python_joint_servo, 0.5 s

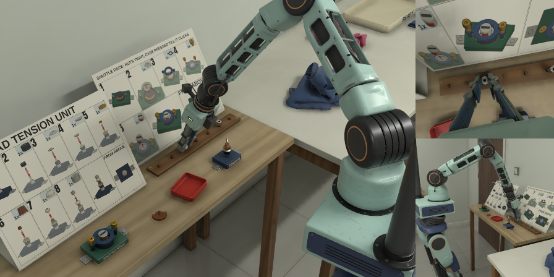R joints 37 56 29 100 110 -16 45, 624 -137 37, 39 -1 -92, -5 -100 -1, 20. Torso joints 429. Base. Camera -171 921 1035, 45 -67 -60, -83 -56 0
arm.servo_j([0.644, 0.971, 0.499, 1.740, 1.923, -0.272, 0.779])
arm.gripper.move(0.020)
torso.move(0.429)
base.move(0.000, 0.000, 0.000)

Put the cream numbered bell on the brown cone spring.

arm.servo_j([0.862, 0.828, 0.685, 1.898, 2.019, -0.335, 0.570])
arm.gripper.move(0.000)
